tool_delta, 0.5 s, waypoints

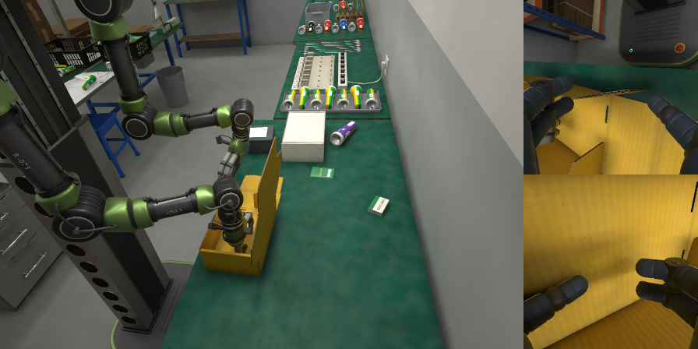R -131 778 651, 13 87 47, 17 -48 86, 41, tips 0 -29 129, 12 30 131, -12 30 130. L -197 705 873, -41 74 -53, 15 63 76, 73, tips 0 46 145, 12 -44 147, -12 -45 147. Base. Camera 796, -7 63 78, 99 11 0

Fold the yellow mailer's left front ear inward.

R501497508498500500518t500480505i500500500m500500500 L498500534544482519501t500500500i500500500m500500500 B500500500
